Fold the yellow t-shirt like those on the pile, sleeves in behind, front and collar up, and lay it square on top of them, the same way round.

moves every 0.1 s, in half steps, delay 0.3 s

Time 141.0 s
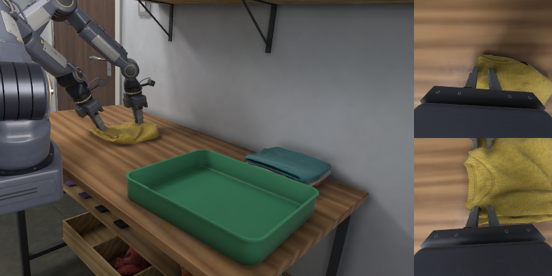C518 R409593550535587536572499431019e365497469 L439594578515597516563503422021e376486545

L504498495
R502500496502500499497 L504498495500500500497
R504498495 L502498493
R504498495 L502498493501500502495
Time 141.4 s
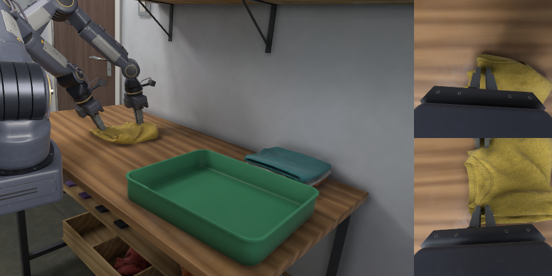C518 R409593549535587536572499431009e365497469 L440594577515598516563503422010e376486544

R504500495 L504498495
R504500495 L505498494
hold
hold
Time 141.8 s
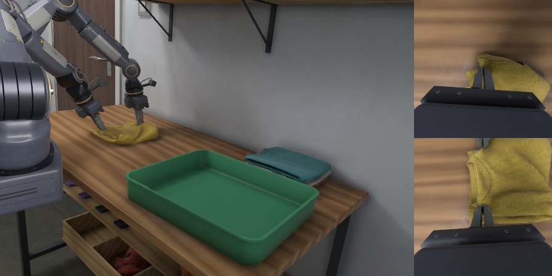C518 R410593549535586536572500431005e365496469 L440594576515598516563504422003e377485544

hold
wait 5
R504488495500500503500 L502488496500502497500
R507478492 L505476494
R507470490501500502500 L506470491
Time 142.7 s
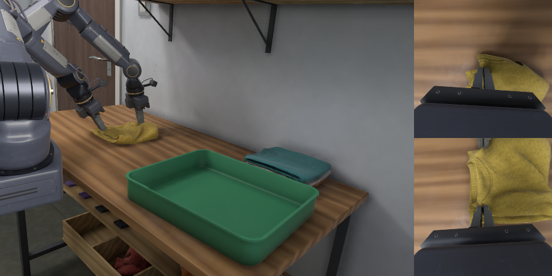C518 R410593549535586536572499431005e365496469 L441594576514598516563504422003e378485543

R507468490 L509468488501500502500
R509466488501500502500 L510466487
R513466488501500502500 L512466489501500502500
R515464484502500503500 L512464486501500502500
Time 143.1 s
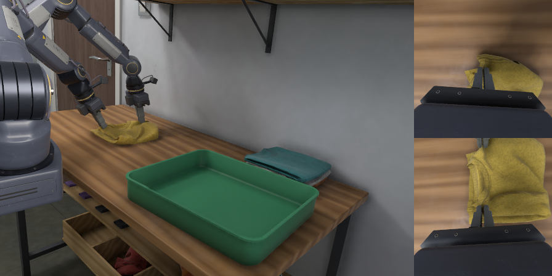C518 R411589547534587536572501431004e367491467 L442590575516597517562503422003e376483542

R517464482 L515462484
R517464480501500502500 L517462482503500500500
R519462478503500500500 L518462481504500502500
R520462477503500500500 L519462478
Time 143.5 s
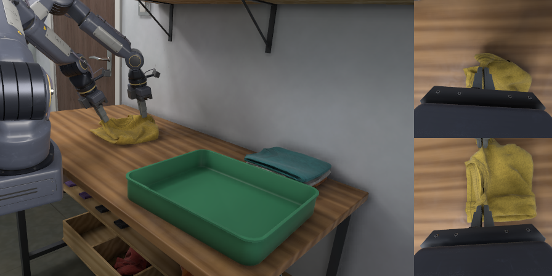C518 R414582545532587537572503431004e371484464 L444582573514597517562505422003e376479539

R522464476501500502500 L520464477501500502500
R515478484 L514478485
L505492494
hold
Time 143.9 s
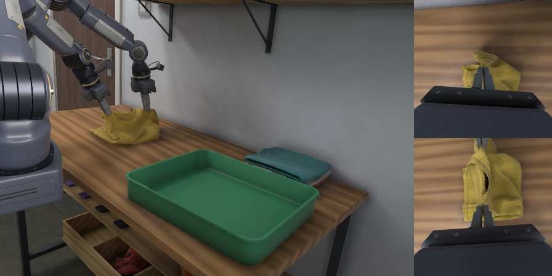C518 R418574541532587539573504431004e374477459 L449574569513597519562507422003e378476535

hold
hold
hold
hold
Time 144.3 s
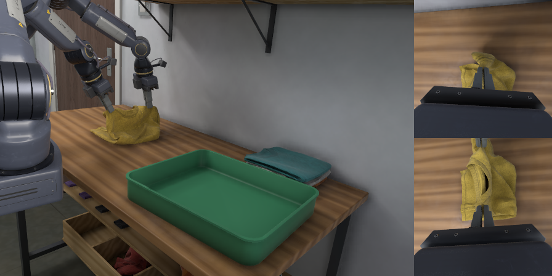C518 R420573539531587539572504431004e375476459 L450573568513597519562507422003e378476535

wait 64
R514482485503500500500 L512484483502500503500
R527468472504500502500e518470477 L526470471
R533464465504500502500 L533466465502500503500
R535468463502500503500 L532468466502500503500
R536472465 L532472466502500503500
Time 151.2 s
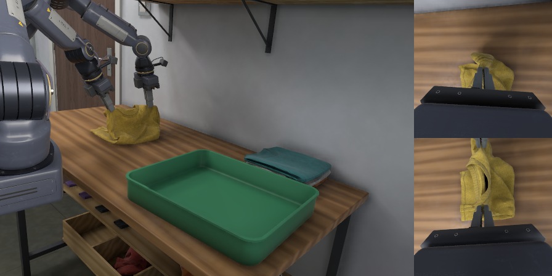C518 R423569537531586540572506431004e377473456 L452570565512597520562509422003e380476533

R539476463501500502500 L535476463504500502500
R540480460504500502500 L537480462
R540482457 L538482461501500502500
R540486457501502502500 L538486461502500503500
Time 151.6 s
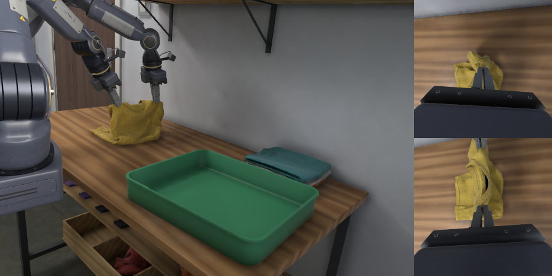C518 R430563530529586541572508432004e383465450 L460564558510597522562511422003e385475528

R541492459502502503500 L538490461
R541496459 L538496461504500502500e534518485
R541500459501500502500 L538500461e535520486
R540504460501500502500 L537504462501500502500
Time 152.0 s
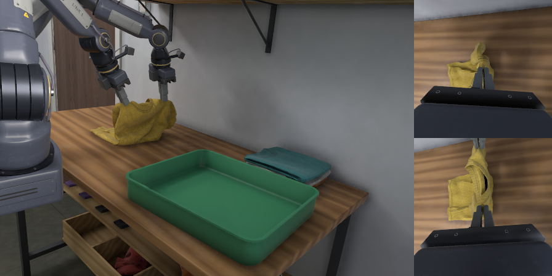C518 R439561521528586543572511431004e393459444 L468561550508597523562514422003e391477523

R540508460502500503500 L538508461501500502500
R538514461504500502500 L535514463504500502500
R538518461 L535518463504500502500
R535520463501500502500 L532520466
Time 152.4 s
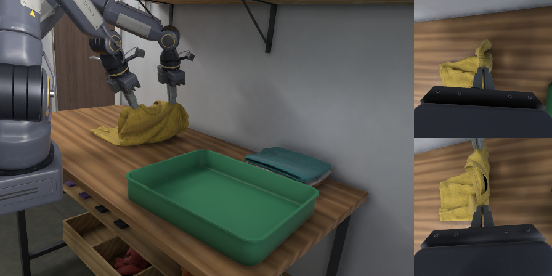C518 R448562513526586544572513432004e404455440 L476563542506597525562516423003e399481520

R532522466502500503500 L530522470501500502500
R532526466 L530526470502500503500
R530528470501500502500 L527528472
R527530472502500503500 L525530474503500500500
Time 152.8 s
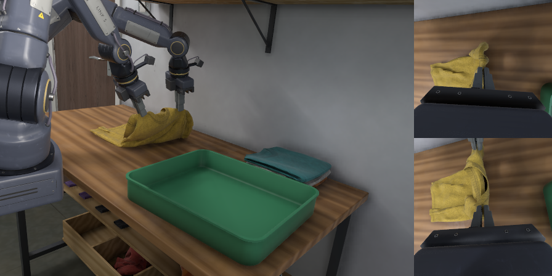C518 R456566505525585546571516432004e417454437 L484567535505596526561518423003e406487514

R525530474 L523530478503500500500
R522532476501500502500 L520532477
R519534478501500502500 L519534478501502502500
R517534480 L517534482
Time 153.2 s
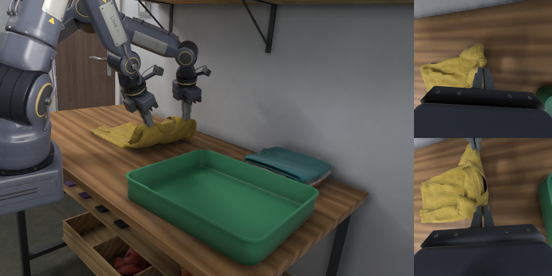C518 R463573499524585547571518432004e430456435 L490574530503596528561521424003e413494510

R516532481501500502500 L514532485501500502500
R512530486502500503500 L510530487
R510532487 L510530487503500500500
R509530488 L509528488503500500500
